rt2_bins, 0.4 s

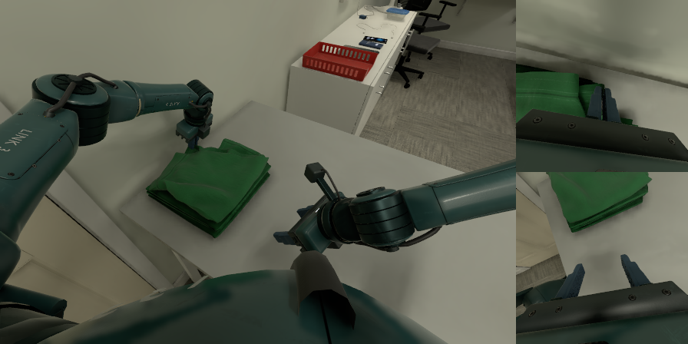R 350 -4 931, 31 48 -82, 84 -54 0, 67. L 626 349 853, 10 33 -94, 94 -33 -2, 4. Base. Head 12 48. Camera 106 16 1356, 65 14 -74, 21 -98 0

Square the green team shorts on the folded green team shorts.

0 128 128 128 128 128 128 100 131 131 128 138 125 124 255 128 128 128 128 128
